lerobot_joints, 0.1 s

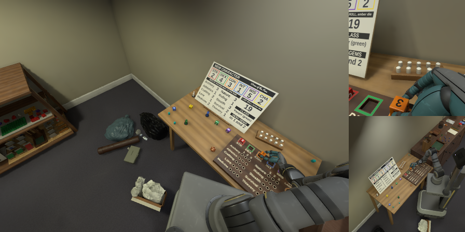R joints 56 43 1 120 -82 -50 80, 409 -196 795, 34 62 -71, 87 -49 -1, 9, tips 13 24 104, 13 54 105, 6 37 53. Torso joints 518. Base. Camera 10 181 1483, 58 19 -80, 31 -95 0
{"j1.pos": 55.7, "j2.pos": 43.1, "j3.pos": 0.9, "j4.pos": 119.9, "j5.pos": -81.5, "j6.pos": -50.2, "j7.pos": 80.0, "grip.pos": 11, "thumb_x.pos": 13.0, "thumb_y.pos": 23.8, "thumb_z.pos": 104.2, "index_x.pos": 13.2, "index_y.pos": 53.6, "index_z.pos": 105.0, "middle_x.pos": 5.7, "middle_y.pos": 37.4, "middle_z.pos": 52.8, "t1.pos": 518.5, "forward.pos": 0.0, "left.pos": 0.0, "turn_left.pos": 0.0}

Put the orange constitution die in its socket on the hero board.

{"j1.pos": 56.0, "j2.pos": 44.1, "j3.pos": 1.2, "j4.pos": 120.0, "j5.pos": -80.0, "j6.pos": -50.6, "j7.pos": 78.4, "grip.pos": 0, "thumb_x.pos": 13.6, "thumb_y.pos": 33.3, "thumb_z.pos": 101.3, "index_x.pos": 14.5, "index_y.pos": 43.8, "index_z.pos": 102.2, "middle_x.pos": 5.6, "middle_y.pos": 37.0, "middle_z.pos": 53.1, "t1.pos": 518.5, "forward.pos": 0.0, "left.pos": 0.0, "turn_left.pos": 0.0}
